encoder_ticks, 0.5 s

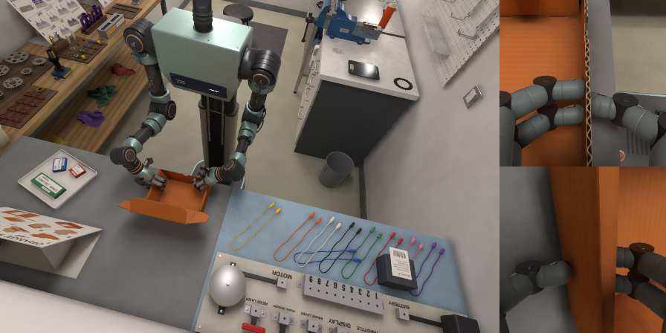R joints 1 -7 101 17 -102 -90, 416 -105 875, -2 41 -91, -5 91 41, 19, tips 0 -17 126, 12 19 129, -12 20 128. L joints -18 -5 111 44 -91 2, 331 43 895, 5 -75 -66, -100 -4 -3, 0, tips 0 10 129, 12 -5 130, -12 -5 130. Torso joints 824. Base. Camera 863 344 1914, -56 -7 -83, -27 96 10
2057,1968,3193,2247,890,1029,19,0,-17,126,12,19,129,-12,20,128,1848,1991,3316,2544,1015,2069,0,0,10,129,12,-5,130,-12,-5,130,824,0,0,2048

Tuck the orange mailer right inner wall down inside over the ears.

2058,2026,3159,2377,921,1040,4,0,-6,121,12,7,124,-12,9,124,1850,1989,3315,2542,1010,2068,0,0,-6,118,12,8,122,-12,8,122,823,0,0,2048
